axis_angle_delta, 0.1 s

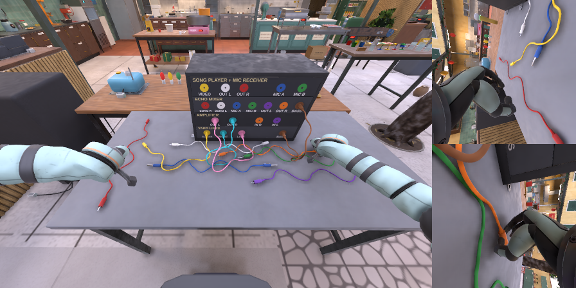R 634 -488 2, 6 -53 -85, 100 3 6, 3, tips 15 27 90, 15 49 91, 6 37 56. L 474 333 118, 6 52 -85, -100 4 -5, 14, tips 14 -21 90, 14 -58 92, 6 -36 63. Base. Head 0 35. Camera 177 0 520, 70 0 -71, 0 -100 0

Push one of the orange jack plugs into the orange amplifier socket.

right position: 0.0 0.0 0.0; gripper: 0.0; thumb: 0.1 1.2 -0.6; index: 0.2 -1.1 -0.6; middle: 0.0 0.0 -0.1
left position: 0.0 0.0 0.0; gripper: 1.4; thumb: 0.0 0.0 0.0; middle: 0.0 0.0 0.0
base: 0.0 0.0 0.0
head: -0.1 0.0
